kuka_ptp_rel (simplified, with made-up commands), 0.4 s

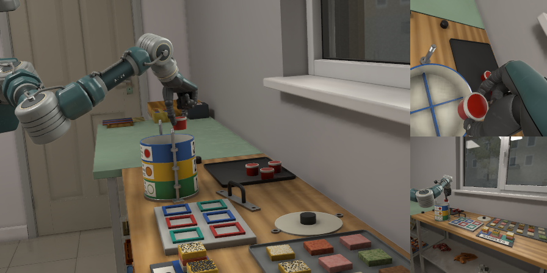R joints 116 119 -90 106 99 -81 -24, 306 -535 1059, 1 -1 -100, 98 21 1, 22, tips 15 22 124, 15 73 125, 6 43 69, -10 41 61, -21 40 55. Torso joints 684. Base. Camera -712 -1540 1272, 73 66 -18, 66 -75 -7

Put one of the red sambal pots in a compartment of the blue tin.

PTP_REL {A1 -0.63, A2 1.38, A3 -1.46, A4 0.63, A5 -0.19, A6 1.72, A7 -0.95}
GRIP(6.7)
